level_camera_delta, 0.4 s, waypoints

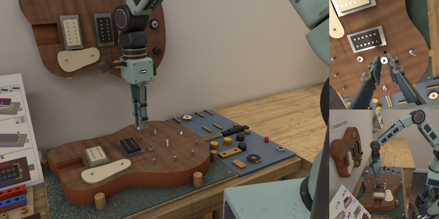R -82 298 694, 0 100 0, -45 0 90, 17. Base. Camera 412, -2 36 93, 100 5 0

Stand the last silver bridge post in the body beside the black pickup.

R494515502501500501494 B500500500
